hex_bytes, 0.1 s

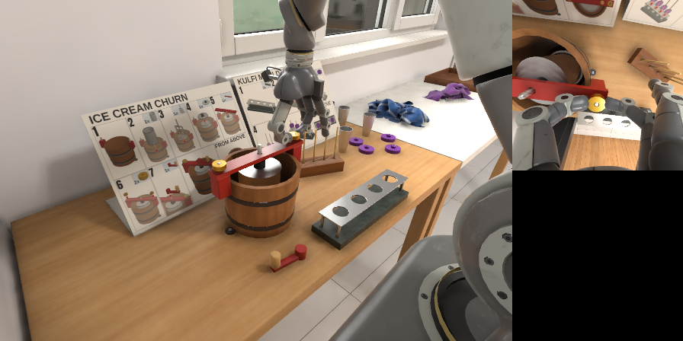R 92 316 671, 0 100 0, 70 0 71, 23, tips 0 -26 157, 30 95 176, 0 21 159, -30 95 176. Camera 503, 0 52 85, 100 1 0

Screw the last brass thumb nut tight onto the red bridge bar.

7F88008017FF7FEAA8F18800800800800800800800800800800800800
